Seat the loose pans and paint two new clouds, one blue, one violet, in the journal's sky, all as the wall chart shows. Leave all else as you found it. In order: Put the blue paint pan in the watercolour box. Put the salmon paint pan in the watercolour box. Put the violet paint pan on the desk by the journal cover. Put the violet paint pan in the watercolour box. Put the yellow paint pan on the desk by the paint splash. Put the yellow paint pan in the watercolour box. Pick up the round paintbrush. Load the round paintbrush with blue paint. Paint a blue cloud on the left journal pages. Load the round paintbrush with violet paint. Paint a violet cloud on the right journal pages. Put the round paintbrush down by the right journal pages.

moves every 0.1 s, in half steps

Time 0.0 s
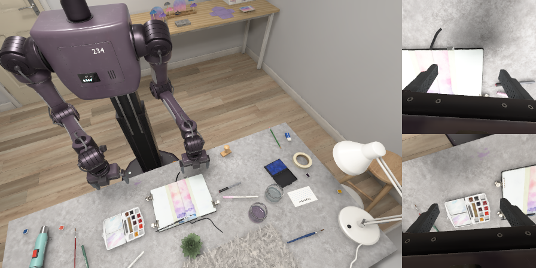C552 R403707343500600500597500523110e344668410 L489728372500600500597500523110e447665451

R498498501500500500460 L498498501
R491502500497500499460 L504496500499496498500
R480508497490500499460 L512494498496492497500
R462514493483498498460 L523490497493484495500
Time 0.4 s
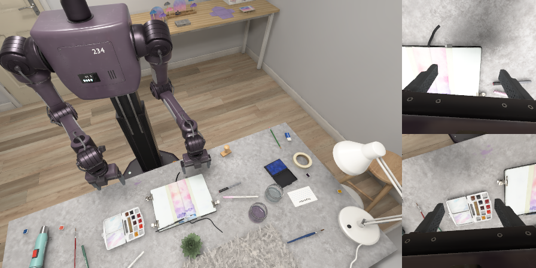C552 R400709342501600495597500523083e341668411 L491727371501600498596499528110e447665451

R444520489476498497460 L534484495491476491500
R433524486470496496462 L542482493490472490500
R428526484468496495500 L545480491488470491500
R422526483465498494500 L549478494485468490500
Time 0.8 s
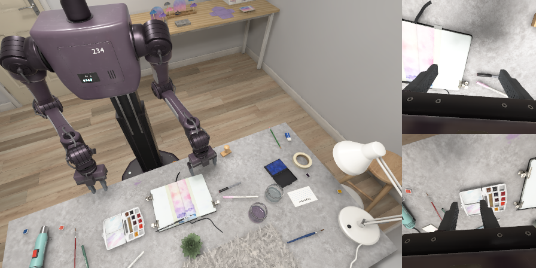C552 R385714338504596473597503525038e324663418 L501724370510599491587496549110e449666452

R422526483465498494500 L551478497487466489500
R422526483465496494500 L551478502487466489500
R422526483466496496500 L550476505487468489500
R415524478473498496500e432446509 L551474511488468486500
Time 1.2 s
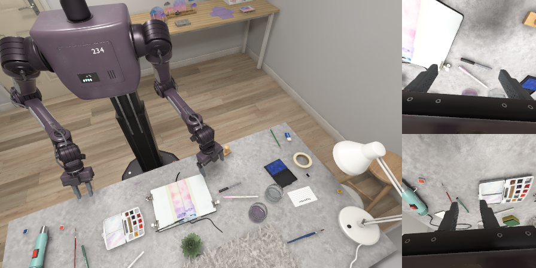C552 R367720334509586450596506526038e304651424 L513718370521597485571495570110e452665454

R409520474483500498500e450454509 L552474520488468486500
R406516469497502499500 L553474526489468488500
R407512466512504501500 L553472530489468488500
R406510465520504503500 L553470535488468486500
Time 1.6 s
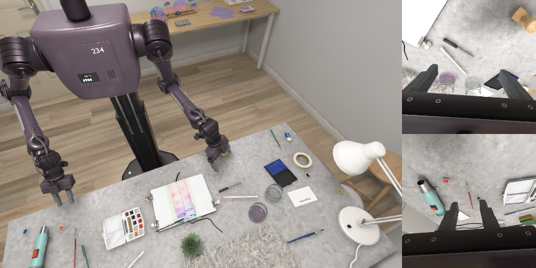C552 R346724326508587451597505525038e296644425 L524712376535592484551496586110e455664459

R404508466522504504500 L551470540488468486500
R403506468523506501500 L552470545488468486500
R406506469523506501500e498510442 L553470547488468486500
R407506466524504503500 L551470543489468488500
